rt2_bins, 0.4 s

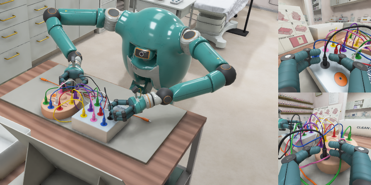R 611 -105 82, 82 57 -9, 57 -82 1, 18, tips 0 -18 129, 12 17 131, -12 18 131. L 706 145 103, 72 -66 -19, -68 -72 -8, 18, tips 0 18 130, 12 -17 130, -12 -17 131. Base. Camera 1681 721 912, -77 -36 -53, -47 88 9

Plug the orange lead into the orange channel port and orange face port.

0 122 123 130 127 128 133 219 128 128 128 128 128 128 128 127 128 122 134 130 131 132 130 219 128 128 128 128 128 128 128 128 128 128 128 128
